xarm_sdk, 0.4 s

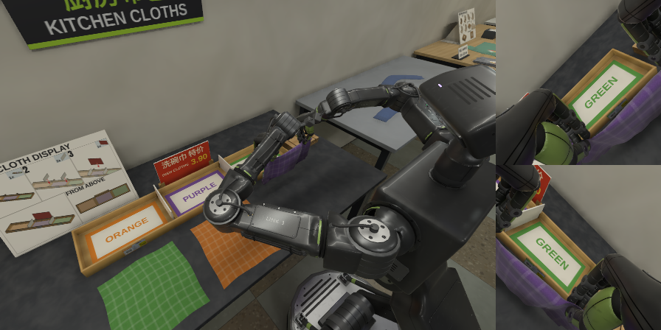R 487 -71 195, -1 1 -100, 98 21 -1, 0, tips 16 30 123, 20 45 124, 4 45 124, -12 46 122, -28 49 109. L 487 93 194, -1 0 -100, -98 18 0, 0, tips 15 -32 123, 21 -45 124, 4 -44 124, -12 -47 122, -27 -49 110. Base. Camera -22 559 764, 61 -44 -66, -60 -80 -2
right.set_servo_cartesian([487.3, -70.9, 195.4, -179.6, -0.6, 102.1])
right.set_gripper_position(1)
right.move_thumb(15.7, 29.8, 123.2)
right.move_index(20.4, 44.5, 123.5)
right.move_middle(3.7, 45.4, 124.4)
right.move_ring(-12.4, 46.5, 122.1)
right.move_little(-27.7, 49.1, 109.0)
left.set_servo_cartesian([486.6, 92.7, 193.5, 179.8, -0.3, -100.4])
left.set_gripper_position(0)
left.move_thumb(15.2, -32.0, 123.0)
left.move_index(21.4, -44.7, 123.6)
left.move_middle(4.3, -43.7, 123.6)
left.move_ring(-12.2, -47.1, 121.9)
left.move_little(-27.4, -49.1, 109.5)
base.move(0.0, 0.0, 0.0)

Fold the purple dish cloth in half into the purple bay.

right.set_servo_cartesian([487.1, -71.0, 195.4, -179.6, -0.6, 102.1])
right.set_gripper_position(0)
right.move_thumb(16.3, 37.0, 121.6)
right.move_index(19.8, 40.9, 122.1)
right.move_middle(4.2, 43.9, 124.0)
right.move_ring(-12.4, 46.4, 122.1)
right.move_little(-28.0, 49.1, 108.8)
left.set_servo_cartesian([486.5, 92.4, 193.5, 179.8, -0.3, -100.4])
left.move_thumb(16.1, -38.3, 121.3)
left.move_index(20.3, -40.7, 122.5)
left.move_middle(4.2, -43.8, 123.6)
left.move_ring(-12.2, -47.6, 121.5)
left.move_little(-27.4, -49.4, 109.5)
